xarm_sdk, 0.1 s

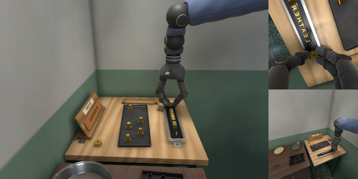R 858 -365 49, 0 0 -100, 99 14 0, 16, tips 0 -21 177, 15 16 178, -15 19 178. Base. Camera 530 341 406, 56 -75 -36, -80 -59 -1
arm.set_servo_cartesian([858.5, -364.7, 49.3, -179.9, -0.3, 97.8])
arm.set_gripper_position(88)
arm.move_thumb(0.0, -20.8, 177.0)
arm.move_index(15.2, 15.6, 178.0)
arm.move_middle(-15.2, 19.4, 177.8)
base.move(0.0, 0.0, 0.0)

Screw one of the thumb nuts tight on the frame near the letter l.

arm.set_servo_cartesian([858.4, -366.1, 51.4, -180.2, 0.0, 119.3])
arm.set_gripper_position(122)
arm.move_thumb(0.0, -23.8, 177.0)
arm.move_index(15.2, 19.6, 177.9)
arm.move_middle(-15.2, 23.4, 177.8)
base.move(-0.1, -0.1, 0.0)
